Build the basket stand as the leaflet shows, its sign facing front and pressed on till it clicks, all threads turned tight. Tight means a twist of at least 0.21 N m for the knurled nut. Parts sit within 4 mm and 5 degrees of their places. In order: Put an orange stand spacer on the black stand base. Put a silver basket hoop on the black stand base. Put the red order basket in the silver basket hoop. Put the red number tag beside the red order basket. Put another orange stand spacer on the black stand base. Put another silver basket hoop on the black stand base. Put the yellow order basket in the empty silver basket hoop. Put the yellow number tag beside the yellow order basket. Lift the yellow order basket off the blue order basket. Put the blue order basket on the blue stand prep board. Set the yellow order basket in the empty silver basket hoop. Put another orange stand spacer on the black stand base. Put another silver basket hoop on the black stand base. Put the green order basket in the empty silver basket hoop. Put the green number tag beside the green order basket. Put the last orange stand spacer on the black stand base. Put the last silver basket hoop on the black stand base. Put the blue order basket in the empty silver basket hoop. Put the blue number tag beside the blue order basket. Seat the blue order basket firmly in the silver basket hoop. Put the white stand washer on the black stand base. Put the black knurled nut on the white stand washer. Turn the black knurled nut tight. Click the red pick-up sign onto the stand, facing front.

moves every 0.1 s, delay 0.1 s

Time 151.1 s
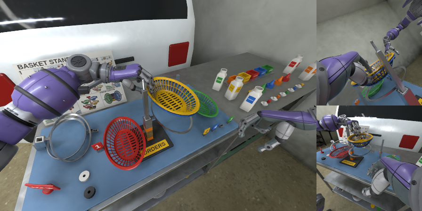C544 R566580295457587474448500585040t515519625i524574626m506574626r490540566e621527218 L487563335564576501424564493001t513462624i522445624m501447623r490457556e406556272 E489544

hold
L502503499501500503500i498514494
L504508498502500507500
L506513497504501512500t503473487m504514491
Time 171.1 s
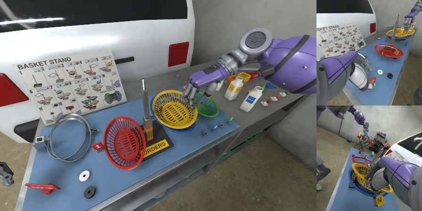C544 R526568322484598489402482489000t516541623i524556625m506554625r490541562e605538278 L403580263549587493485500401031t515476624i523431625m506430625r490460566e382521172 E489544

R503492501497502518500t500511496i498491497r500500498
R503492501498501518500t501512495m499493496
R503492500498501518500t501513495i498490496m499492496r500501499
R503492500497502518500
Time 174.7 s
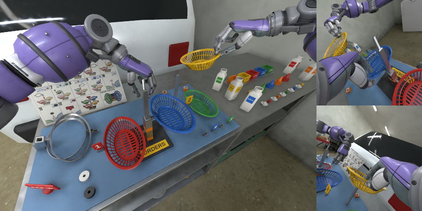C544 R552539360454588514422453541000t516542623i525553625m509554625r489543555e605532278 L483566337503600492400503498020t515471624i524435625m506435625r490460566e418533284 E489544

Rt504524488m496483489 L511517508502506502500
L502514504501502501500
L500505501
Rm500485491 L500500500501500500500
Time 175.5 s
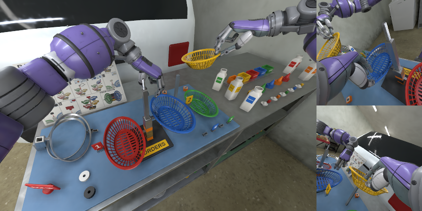C544 R552539360454588514422453541000t516541623i525553625m503553624r489543555e605532278 L489571342500600495401500511020t515471624i524435625m506435625r490460566e430533288 E489544

L503478490499492500500
L507468485499488499500
L512462480499484499500
Rt503525488i495486493 L521465478499483500500
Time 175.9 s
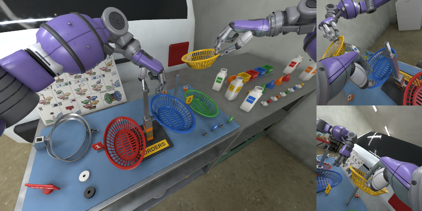C544 R552539360454588514422453541000t516541623i525554625m502553624r489543555e605532278 L491562338500600493400500499020t515471624i524435625m506435625r490460566e424529286 E489544

L530472478498483500500
L533483479497484500500e502482499
R500500500t503524489i497484493 L532491479498484500500e504482500
L523499479499483501500
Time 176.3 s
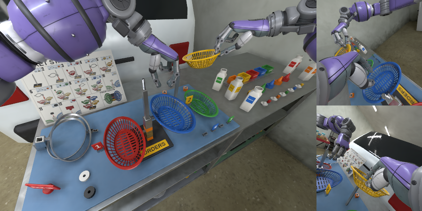C544 R552539360454588514422453541000t515542623i523555625m502553624r489543555e605532278 L502551328502600491403499474021t515471624i524435625m506435625r490460566e421521285 E489544

L512507479499482501500
L499514480500482501500
L490522480501482501500
L484525481501482502500
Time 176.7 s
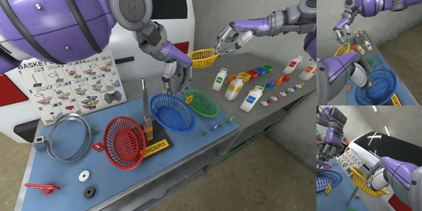C544 R552538360454588514422453541000t515541623i524554625m502553624r489543555e605532278 L508553319502600491414497450021t515471624i524435625m506435625r490460566e418516283 E489544

L483526482501482502500
Rt502524488i496484492m503486492 L489528487500487501500e489502495
L494529492500493501500
L498519497500497501500
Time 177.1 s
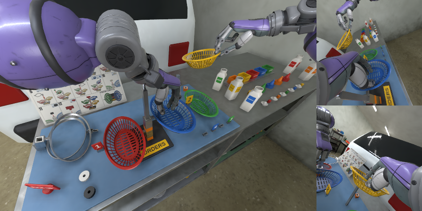C544 R552538360454588514422453541000t515541623i524554625m502553624r489543555e605532278 L502563312502600494427497431021t515471624i524435625m506435625r490460566e410516279 E489544

hold
hold
hold
L500504500
L499510500499501500500
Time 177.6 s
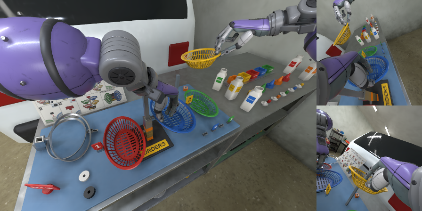C544 R552538360454588514422453541000t515540623i526552624m503553624r489543555e605532278 L501569311501600494430496428021t515471624i524435625m506435625r490460566e410518279 E489544

Rt501525489i494485493 L499516499
L499519499500501500500
L500517499500501500500
L500514499
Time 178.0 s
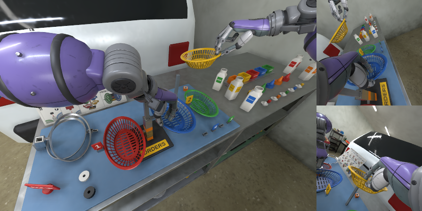C544 R552538360454588514422453541000t515540623i526551624m503553624r489543555e605532278 L501575310501600493429495429021t515471624i524435625m506435625r490460566e410522279 E489544

Rt502527487 L500510499
Ri493486492 L500507500
L500503500
L500501500
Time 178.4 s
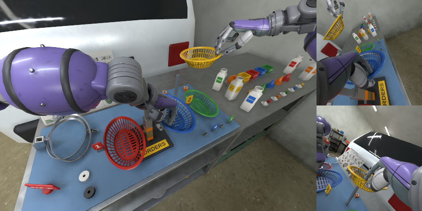C544 R552538360454588514422453541000t515539624i526551624m503553624r489543555e605532278 L501580310501600493429495430021t515471624i524435625m506435625r490460566e410525279 E489544

hold
hold
Rt502526488m502485491 Lt500495500i500504500m500505500
hold
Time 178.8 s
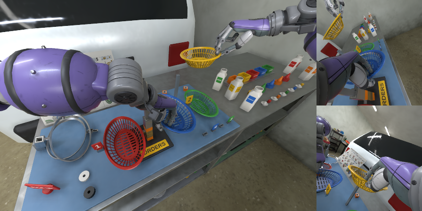C544 R552538360454588514422453541000t514540623i525551624m503553624r489543555e605532278 L501580310501600493429495430020t515471624i524435625m506435625r490460566e410525279 E489544

Li500504500m500505500
Rt502527487i495485492m500488493 Lt500496500i500504500m500505500
Lt500496500i500504500m500506500
Ri496485493m499490495 Li500504500m500501499
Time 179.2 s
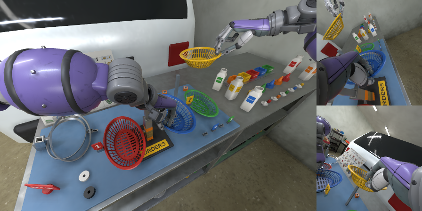C544 R552538360454588514422453541000t514540623i521552624m507553624r489543555e605532278 L501580310501600493429495430009t515465624i524441625m506441626r490460566e410525279 E489544

Ri501488495m498492496 Lt499500500i500504500m500499499
Li500505500
Rt505526488m498489494 Lt500495498i499502499m500504499r500500499
Ri498486493m497487493 Lt502485495i499505497m500508497r500500497
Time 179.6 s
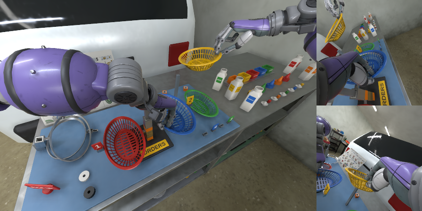C544 R552538360454588514422453541000t512542623i523552624m508555625r489543555e605532278 L501580310501600493429495430008t515465625i524444626m506441625r490460566e410525279 E489544

Lt503477491i498508496m499512495
Rt505524489i496485493m498485492 Lt503477491i498509496r500500497
Ri494485492m500483490 L500499499501500499500t502478491m499511495r500500497
Rt507525488 L499496498503500497500
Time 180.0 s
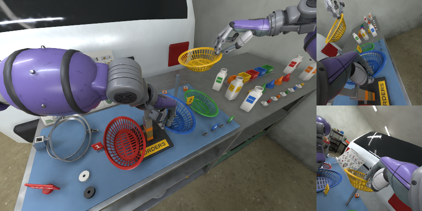C544 R552538360454588514422453541000t512541623i525550624m507555625r489543555e605532278 L501580310501600493429496430003t515462624i523445624m506443625r490460563e410525279 E489544

Ri495487493m497485492 L497493496507500493500t502480492m499512495r500500497
Rt508526488i496488494m499484491 L497491495510499489500r500500497
Rt509526488m500483490 L496491495512499487500e476513483
Ri500488494 L496492496513499488500i499509497m500510495r500499497
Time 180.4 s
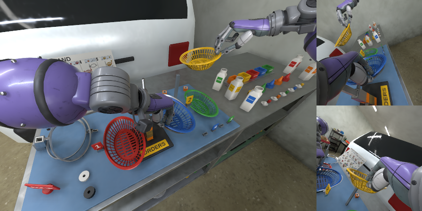C544 R552538360454588514422453541000t511541623i520552624m505554625r489543555e605532278 L500577309514599506431514429000t515459623i523445624m505445625r490460559e403528276 E489544

Ri501489495m499486492 L497492497513499487500
L497493497513499487500t502485494i498510496
Ri497486493m497488493 L497492497513499487500m500511494r500499499
L498491497513499487500
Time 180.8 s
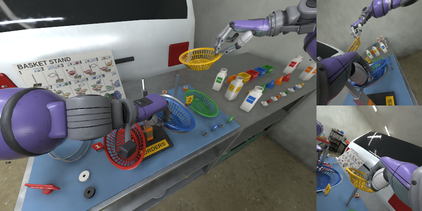C544 R552539360454588514422453541000t513541623i522552624m509554625r489543555e605532278 L500573309530593523436538433000t515457622i523444625m506445625r490459557e395538268 E489544

Rt507526488i499487494 L498486498511499488500
Rt509526488i502489495m498487492 L499477499508499491500
L500472499506500495500
Ri499486494 L500472500503500498500e498483502
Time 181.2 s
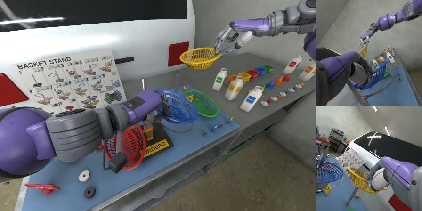C544 R552539360454588514422453541000t513541623i521553624m508554625r489543555e605532278 L499566308545581538445558440000t515457622i522444625m506445625r490458556e390547261 E489544

L500479500
L500491500
Ri495485493m496487493
L500500500t501487495m499511493r500499499
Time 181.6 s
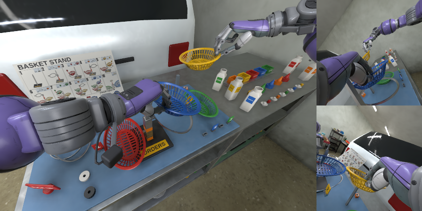C544 R552539360454588514422453541000t515541623i525552625m509554625r489543555e605532278 L499558308546580540446560441000t515457622i522444625m506445625r490458556e390542262 E489544

hold
Ri501487494m497487493 L500494501500501500500t502481492i498514494m499514492
L500483504499502499500t503480490m499515491
L500470507498504498500t503479490i498515493
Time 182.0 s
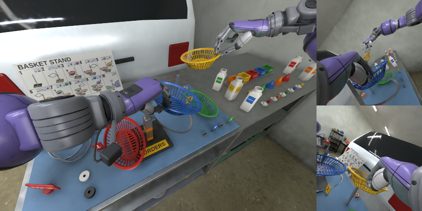C544 R552539360454588514422453541000t514541623i520552625m509554625r489543555e605532278 L499556309546580539445560442000t515457622i523444625m507446625r490457555e390541262 E489544

L500457510497506498500
L498451512496507498500
Rm496486492e500501500 L495453512496507498500e498452493
Re500501500 L489460513497506497500e497458488
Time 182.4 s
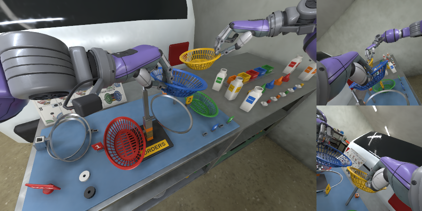C544 R552539360454588514422453541000t514541623i521552625m509554625r489543555e605532278 L499538313552580530442559444000t515457622i523445625m505446625r490457555e389526262 E489544

L483467514498505498500e496469486
L477475515498504498500t502480491m500516490
L471483517499503499500
L465491517500503499500
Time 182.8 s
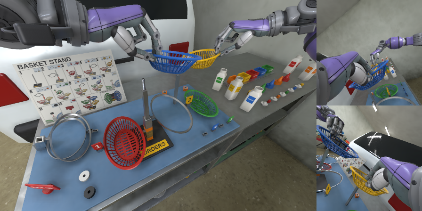C544 R552539360454588514422453541000t514541623i521553625m505553625r489543555e605532278 L491524319556579524440559446000t515457622i523445625m506446625r490457555e387512257 E489544

L459500516500503500500
L454505518501503501500
L453507518
L452509518501501501500e494517492
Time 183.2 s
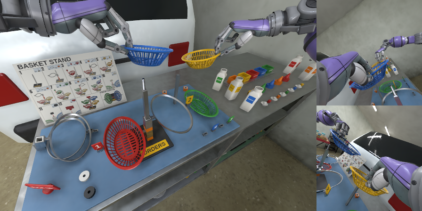C544 R552539360454588514422453541000t514541623i521553625m505553625r489543555e605532278 L473524327557579523438559449000t516457622i524445625m508446625r490457555e383522253 E489544

L452510518502502501500e496513494
L456513518502502501500e499513499
L463517518502502501500e501513502
L470522517502503501500e503513505
